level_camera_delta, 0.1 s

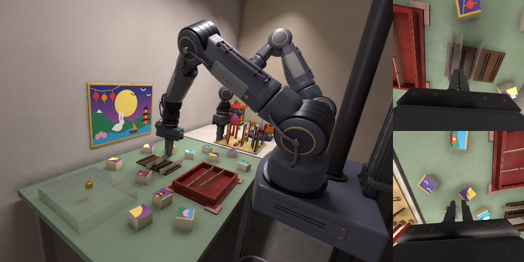R 145 285 919, 0 100 0, -58 0 -82, 14. L -91 332 776, 0 100 0, -89 0 46, 2. Base. Camera 404, 3 27 96, 100 -10 0

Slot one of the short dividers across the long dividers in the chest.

L531480481499468500498
